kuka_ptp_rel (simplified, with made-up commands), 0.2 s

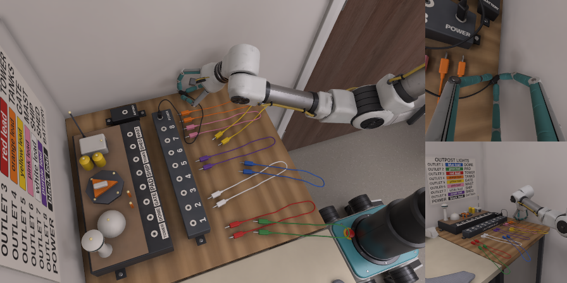R joints 18 11 17 85 -15 -71 90, 598 -594 19, 42 -47 -78, -39 -87 31, 20, tips 0 -17 199, 14 8 199, -14 8 200. Torso joints 422. Base. Camera 756 39 802, -20 -47 -86, -95 32 5

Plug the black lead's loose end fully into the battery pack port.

PTP_REL {A1 0.19, A2 0.12, A3 0.01, A4 -0.67, A5 0.03, A6 0.45, A7 0.06}
GRIP(20.3)
